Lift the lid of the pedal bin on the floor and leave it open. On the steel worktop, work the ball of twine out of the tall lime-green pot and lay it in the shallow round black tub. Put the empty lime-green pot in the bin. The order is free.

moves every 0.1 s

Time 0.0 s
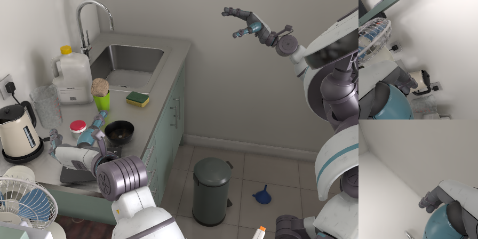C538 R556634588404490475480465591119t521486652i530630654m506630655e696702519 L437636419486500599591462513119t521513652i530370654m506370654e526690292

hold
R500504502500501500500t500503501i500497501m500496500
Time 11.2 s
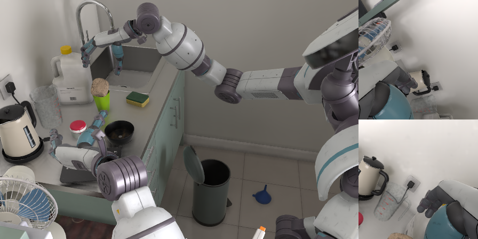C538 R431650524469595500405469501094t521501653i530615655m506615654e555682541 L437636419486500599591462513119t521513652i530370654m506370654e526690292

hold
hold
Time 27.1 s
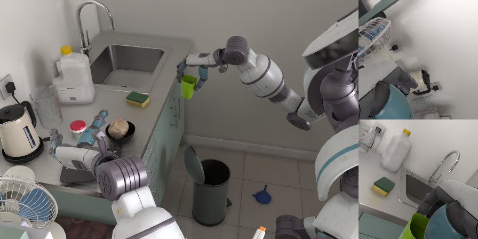C538 R514686551471595513414468541051t522520653i530592654m505592654e636716539 L437636419486500599591462513119t521513652i530370654m506370654e526690292

R542550508498500495500e558514467
R538553507497499493500e552509470
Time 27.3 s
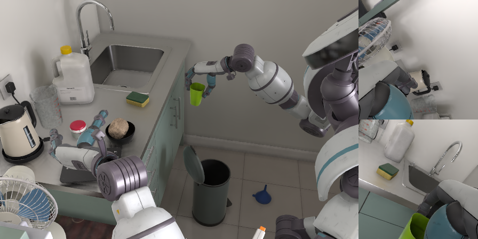C538 R523696552474596511413472541051t522520653i530592654m505592654e649719532 L437636419486500599591462513119t521513652i530370654m506370654e526690292

R535554505497498491500e545504474
R532555503497498490500
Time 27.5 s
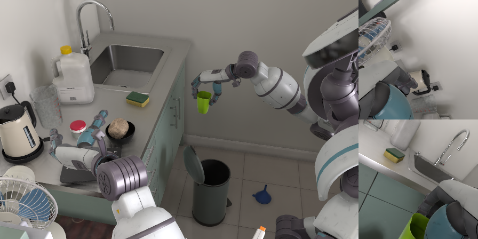C538 R530708553480598508411478540051t522520653i530592654m505592654e658720526 L437636419486500599591462513119t521513652i530370654m506370654e526690292

R529556501496498490500
R527557499496498490500e535493487
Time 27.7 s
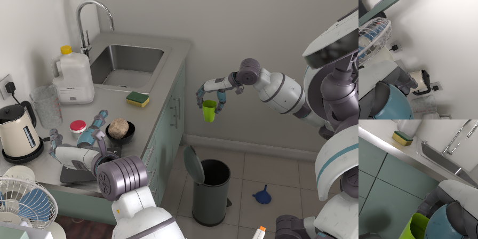C538 R536720553487599505409486539051t522520653i530592654m505592654e666720522 L437636419486500599591462513119t521513652i530370654m506370654e526690292

R523559497496497490500e531491491
R519559494496497491500e523494491
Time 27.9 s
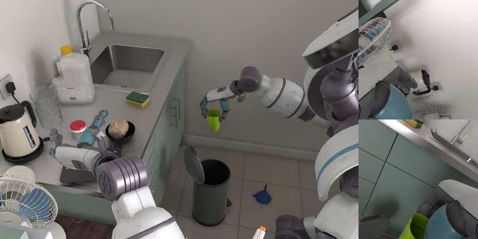C538 R540729552492600503408492538051t522520653i530592654m505592654e673718520 L437636419486500599591462513119t521513652i530370654m506370654e526690292

R513560491496498491500
R508559490496498491500
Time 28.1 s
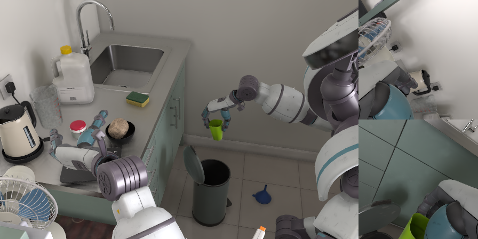C538 R544745550500600499407501536051t522520653i530592654m505592654e676718517 L437636419486500599591462513119t521513652i530370654m506370654e526690292

R504558490497498491500
R502557492497498492500
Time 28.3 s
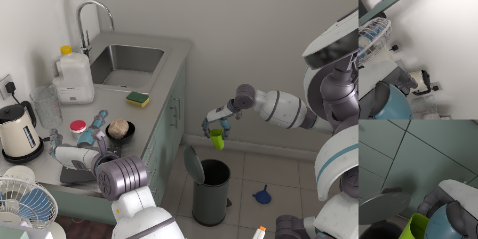C538 R545757548507600497406507534051t522520653i530592654m505592654e676719516 L437636419486500599591462513119t521513652i530370654m506370654e526690292

R500555494497498492500
R500551496497498494500e490507496
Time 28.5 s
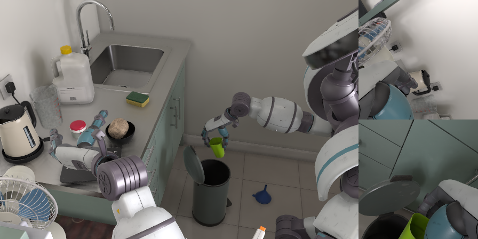C538 R546769547513599495406514533051t522520653i530592654m505592654e674720516 L437636419486500599591462513119t521513652i530370654m506370654e526690292

R500545497498498497500e493508492
R500537497499498499500
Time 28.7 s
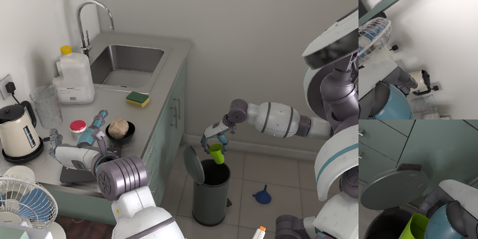C538 R546778546515599494406516531051t522520653i530592654m505592654e673722514 L437636419486500599591462513119t521513652i530370654m506370654e526690292

R500525499
R500514500
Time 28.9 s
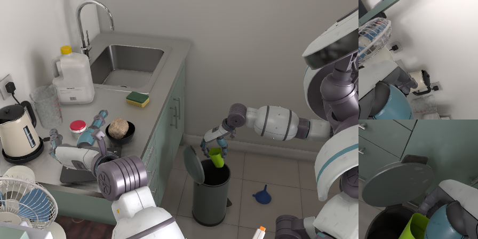C538 R546783546515599494406516530051t522520653i530592654m505592654e672723513 L437636419486500599591462513119t521513652i530370654m506370654e526690292

R500506499
hold
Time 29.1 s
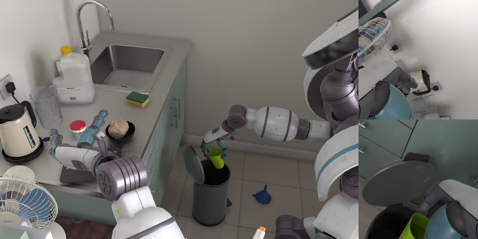C538 R546784546515599494406516530051t522520653i530592654m505592654e672723513 L437636419486500599591462513119t521513652i530370654m506370654e526690292

R500500500
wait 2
R500506500
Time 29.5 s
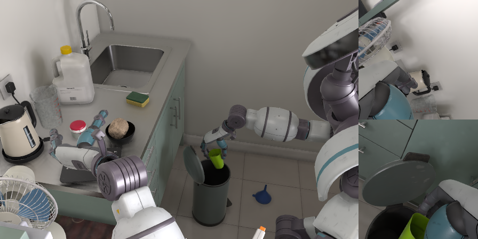C538 R546784546515599494406516531051t522520653i530592654m505592654e672723513 L437636419486500599591462513119t521513652i530370654m506370654e526690292

R500515500
R501526500500500499500
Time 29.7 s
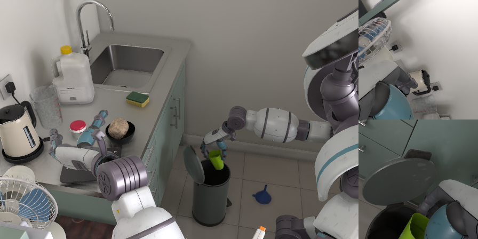C538 R546786546515599494406516531051t522520653i530592654m505592654e672723512 L437636419486500599591462513119t521513652i530370654m506370654e526690292

R501534500499501498500
R501541499498501498500
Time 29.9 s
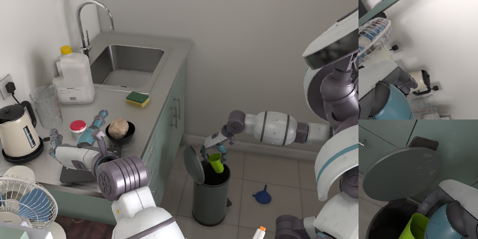C538 R546793546516598493407517531051t522520653i530592654m505592654e670725511 L437636419486500599591462513119t521513652i530370654m506370654e526690292

R500544499498502498500
R500545499498502498500
